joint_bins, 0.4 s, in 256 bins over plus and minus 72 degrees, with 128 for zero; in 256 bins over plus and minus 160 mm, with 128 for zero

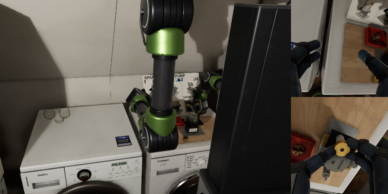R joints -4 20 71 20 -59 145, 634 -150 130, -4 -3 -100, -83 -56 6, 14, tips 0 -14 142, 12 19 145, -12 15 145. L joints 6 -8 102 57 -61 65, 563 174 184, 67 -6 -74, 13 -97 19, 67, tips 0 43 146, 12 -41 146, -12 -42 147. Torso joints 837. Base. Camera -576 375 772, 91 -15 -40, -15 -99 3

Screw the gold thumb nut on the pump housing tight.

126 127 129 110 133 159 1 128 128 128 128 128 128 128 128 128 128 128 128 128 128 128 137 128 128 128 128 128 128 128 128 128 128 128 128 128
